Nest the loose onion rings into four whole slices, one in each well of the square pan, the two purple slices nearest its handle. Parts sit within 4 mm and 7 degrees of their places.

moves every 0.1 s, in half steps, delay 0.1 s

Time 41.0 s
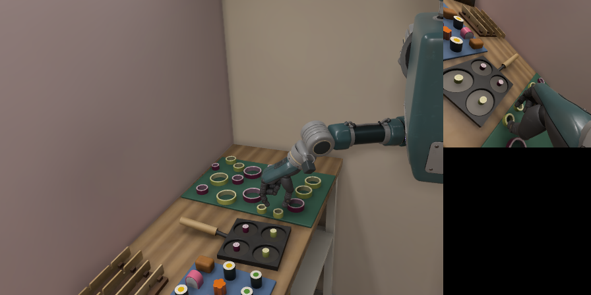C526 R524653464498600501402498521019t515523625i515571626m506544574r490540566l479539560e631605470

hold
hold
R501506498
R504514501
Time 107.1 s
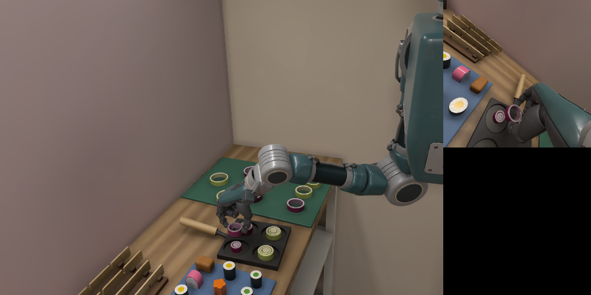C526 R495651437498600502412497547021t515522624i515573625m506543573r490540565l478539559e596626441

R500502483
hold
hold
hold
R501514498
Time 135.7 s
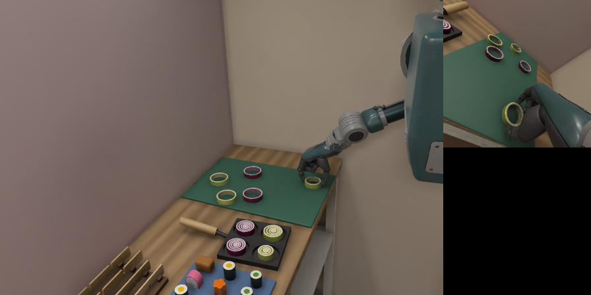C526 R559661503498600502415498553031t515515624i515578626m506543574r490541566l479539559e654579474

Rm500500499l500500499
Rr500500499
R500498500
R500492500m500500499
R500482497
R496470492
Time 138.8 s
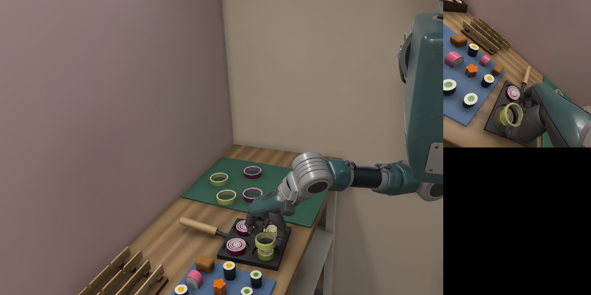C526 R512652427498600501411498546031t515514624i515577626m507543573r491541565l479539559e612625441

hold
hold
R501500498
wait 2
R501514498
R500528497
R500528497
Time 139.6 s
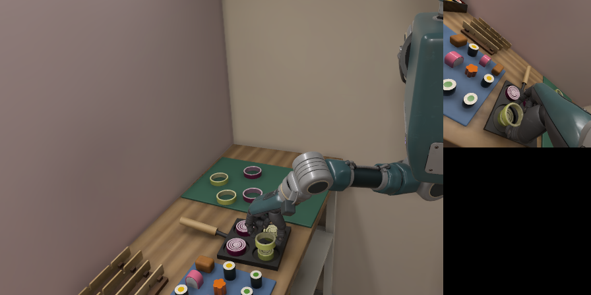C526 R513653427498600501411498546031t515514624i515577626m507543573r491541565l479539559e613625441

R500522497
R501520498
R501520498
R501516498t500501500i500499500
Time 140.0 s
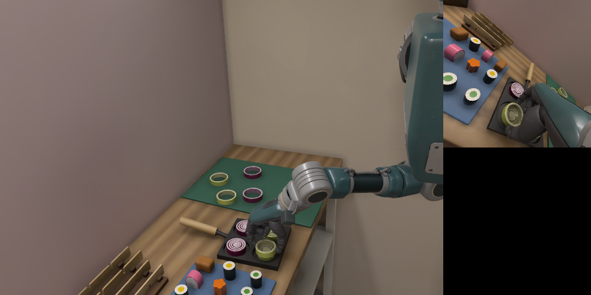C526 R512658427498600501411498546031t515514624i515577626m507543573r491541565l479539559e614624440

R500510497t500499500i500501500
Rt500498500i500502500
Rt500497500i500503500
Rt500496500i500503500
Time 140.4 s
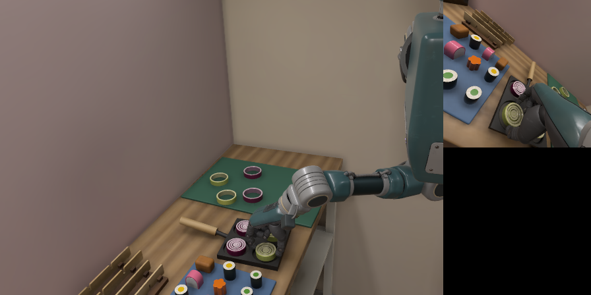C526 R512660427498600501411498546032t515514624i514578626m507543573r491541565l479539559e614624440

hold
R501500498t501496500
R502492497t501496500
R501482498t501496500
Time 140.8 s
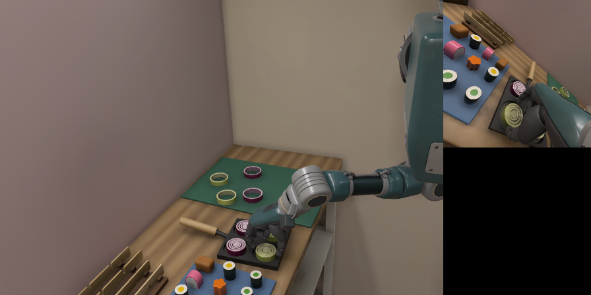C526 R512660427498600501411498546035t515512624i514581626m507543573r491541565l479539559e614624440

R500472503t500501500i500501500m500500501
R499468512t500499500i501504500r500500501l500500501
R498474530t500496500i501507500
R499482553t500496500m500500501e499488546
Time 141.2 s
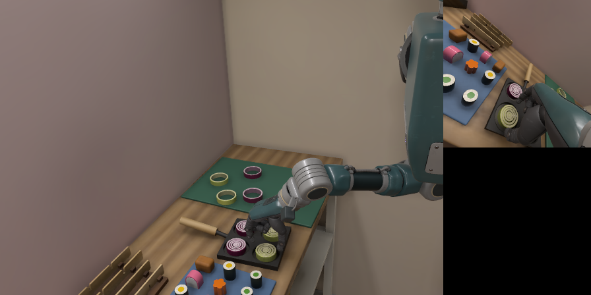C526 R512655428498600501411498546038t515510624i515582626m507543573r491541565l479539559e614624441

R497486576
R496488595
R495492600
R495494600
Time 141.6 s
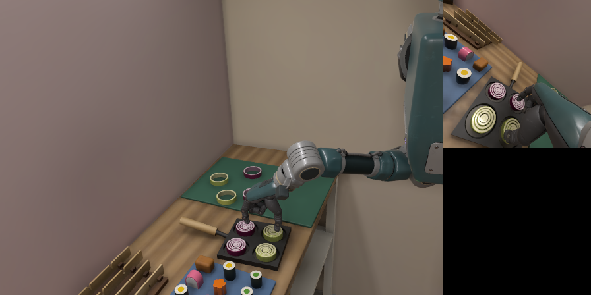C526 R512652444498600501411498546045t515506624i515588626m506543574r491541566l479539559e614621452

R496496598
R496500598
R497502601
R496504598
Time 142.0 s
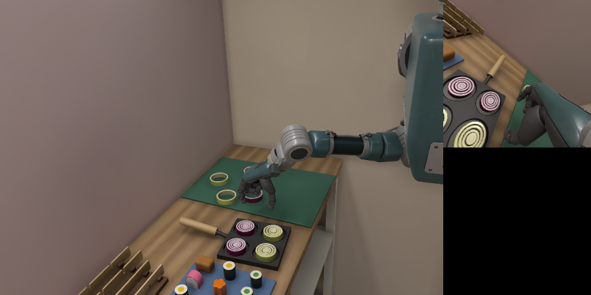C526 R511652467498600501411498546045t515506624i515588626m506543574r491541566l479539559e616615465

R497508586e502466546
R496508574e500472537
R499506553
R499504532
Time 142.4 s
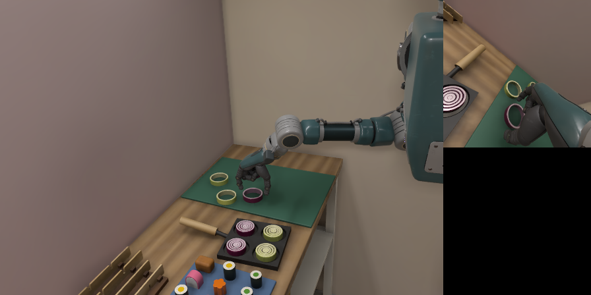C526 R510654487498600501411498546045t515506624i515588626m506543574r491541566l479539559e616608474

R501502513
hold
hold
hold
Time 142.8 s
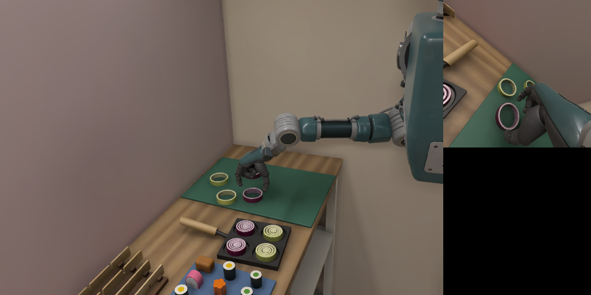C526 R510655491498600501411498546045t515506624i515588626m506543574r491541566l479539559e615607475

R501498498500498500500
R501500498
R500512497
R500526497
